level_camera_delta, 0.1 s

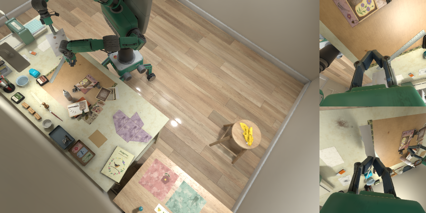R -697 1325 1130, 20 92 -34, 48 -40 -78, 2. L -547 1407 917, -5 100 7, -83 0 -56, 0. Base. Camera 2294, 8 92 38, 100 -9 0

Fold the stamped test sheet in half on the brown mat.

R499497503502494500498 L500499500500500500500 B500500500
